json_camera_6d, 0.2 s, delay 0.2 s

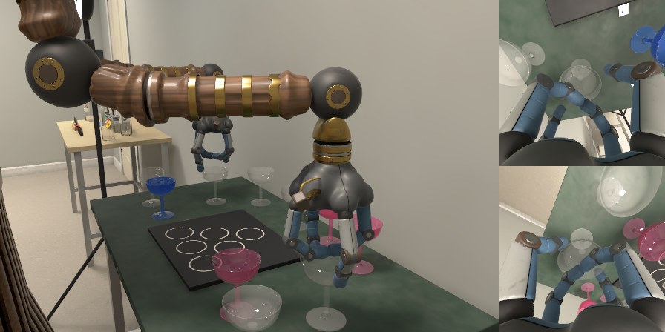R 132 164 697, 1 97 26, -21 -25 95, 82, tips 0 -49 178, 8 0 149, -1 53 180, -8 0 148. L -120 -13 1385, 1 97 26, -54 22 -81, 115, tips 0 68 179, 8 0 148, 0 -67 179, -8 0 149. Base. Camera 486, -1 -97 -26
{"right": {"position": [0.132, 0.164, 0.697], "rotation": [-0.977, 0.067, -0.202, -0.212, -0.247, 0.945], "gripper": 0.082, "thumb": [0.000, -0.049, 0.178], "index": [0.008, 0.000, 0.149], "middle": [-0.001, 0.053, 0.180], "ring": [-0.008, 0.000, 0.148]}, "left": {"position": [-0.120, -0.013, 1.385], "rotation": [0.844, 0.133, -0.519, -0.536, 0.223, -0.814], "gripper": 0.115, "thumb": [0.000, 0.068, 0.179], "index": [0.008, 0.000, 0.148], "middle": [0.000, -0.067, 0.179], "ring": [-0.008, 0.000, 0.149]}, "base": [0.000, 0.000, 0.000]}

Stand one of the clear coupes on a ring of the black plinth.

{"right": {"position": [0.102, 0.080, 0.712], "rotation": [-0.986, 0.048, -0.157, -0.165, -0.253, 0.953], "gripper": 0.067, "thumb": [0.000, -0.039, 0.175], "index": [0.000, 0.000, 0.142], "middle": [-0.001, 0.040, 0.177], "ring": [-0.002, 0.000, 0.143]}, "left": {"position": [-0.120, -0.013, 1.385], "rotation": [0.844, 0.133, -0.519, -0.536, 0.223, -0.814], "gripper": 0.115, "thumb": [0.000, 0.068, 0.179], "index": [0.002, 0.000, 0.142], "middle": [0.000, -0.067, 0.179], "ring": [0.000, 0.000, 0.142]}, "base": [0.000, 0.000, 0.000]}
